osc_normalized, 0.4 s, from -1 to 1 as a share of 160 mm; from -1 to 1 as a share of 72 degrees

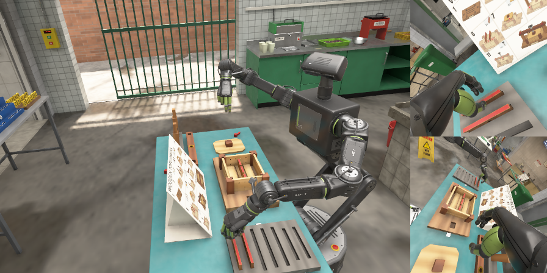R 403 -271 307, 0 0 -100, 50 87 0, 46, tips 15 16 124, 24 77 125, 6 77 125, -10 40 66, -21 39 59. L 675 320 85, 0 0 -100, -97 26 -1, 20, tips 15 -29 124, 23 -64 125, 7 -64 126, -10 -41 66, -21 -39 60. Base. Camera 997 945 903, -30 -82 -49, -92 38 -6

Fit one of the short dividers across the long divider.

[0.000, 0.000, 0.000, 0.000, 0.000, 0.000, 0.04, 0.000, 0.000, 0.000, 0.000, 0.000, 0.000, 0.000, 0.000, 0.000, 0.000, 0.000, 0.000, 0.000, 0.000, 0.000, 0.006, 0.005, -0.048, -0.001, -0.004, -0.003, 0.58, 0.000, 0.000, 0.000, 0.000, 0.000, 0.000, 0.000, 0.000, 0.000, 0.000, 0.000, 0.000, 0.000, 0.000, 0.000, 0.000, 0.000, 0.000]
